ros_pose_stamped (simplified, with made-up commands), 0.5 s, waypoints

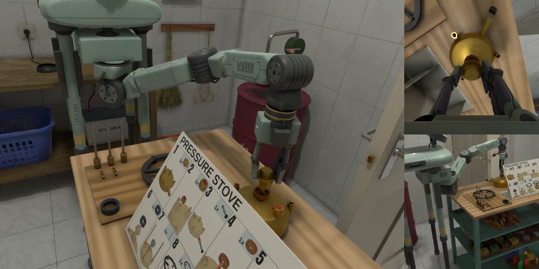R 821 220 165, -1 1 -100, 46 89 0, 43. Base. Camera 1225 -196 563, -76 43 -49, 46 89 7
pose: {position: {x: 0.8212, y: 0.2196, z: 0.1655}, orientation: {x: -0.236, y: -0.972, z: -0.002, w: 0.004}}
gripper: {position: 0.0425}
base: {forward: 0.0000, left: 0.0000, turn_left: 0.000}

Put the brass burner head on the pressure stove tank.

pose: {position: {x: 0.8212, y: 0.2195, z: 0.1576}, orientation: {x: -0.236, y: -0.972, z: -0.002, w: 0.004}}
gripper: {position: 0.0335}
